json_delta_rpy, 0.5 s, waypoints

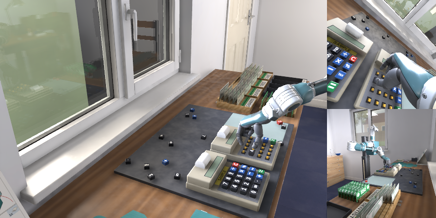R 397 -277 843, 0 2 -100, 100 -5 0, 17, tips 15 24 125, 15 69 125, 6 43 73, -10 41 66, -21 39 60. Base. Camera 224 684 1413, 43 -80 -42, -88 -47 -1

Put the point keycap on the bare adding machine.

{"arm": {"position": {"x": 182.7, "y": 96.3, "z": 7.5}, "rotation": {"roll": 8.7, "pitch": 0.0, "yaw": -24.9}, "thumb": {"thumb_x": 0.2, "thumb_y": -0.4, "thumb_z": 0.0}, "index": {"index_x": -0.1, "index_y": 0.0, "index_z": 0.0}, "middle": {"middle_x": -0.8, "middle_y": 0.1, "middle_z": 0.8}, "ring": {"ring_x": 0.0, "ring_y": 0.1, "ring_z": 0.3}, "little": {"little_x": 0.3, "little_y": 0.1, "little_z": 0.1}}, "base": {"forward": 0.1, "left": 0.1, "turn_left": 0.0}}
